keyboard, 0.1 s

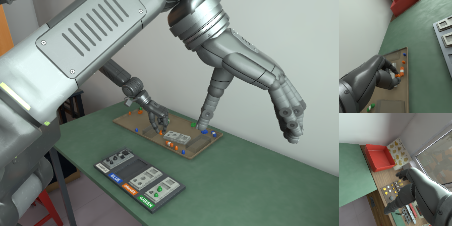R 100 188 333, 0 100 0, 99 0 -14, 96, tips 15 -12 123, 21 106 124, 4 106 125, -13 107 122, -28 104 102. L -58 590 1007, 7 100 -2, -96 7 28, 0, tips 15 -36 124, 16 -59 125, 7 -44 67, -9 -41 59, -21 -40 54. Base. Camera 661, -1 45 89, 100 3 0

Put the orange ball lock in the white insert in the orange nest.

L> a7 r1 s26 e6 l1 middle 0 0 -1 ring -1 0 -1 little 0 0 -1
